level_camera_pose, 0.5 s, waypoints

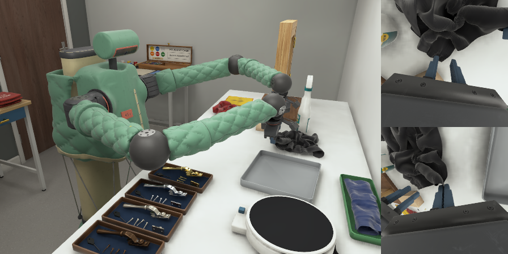R 350 511 1082, 21 88 42, -40 47 -79, 2. L 394 509 1212, -1 100 0, -86 -1 -51, 29. Base. Camera 558, 0 39 92, 100 0 0
R587628520521588542460547421002 L598627553499600500414499449029 B500500500

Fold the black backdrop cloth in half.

R587628520521588542461547421000 L598627552500600500437500422029
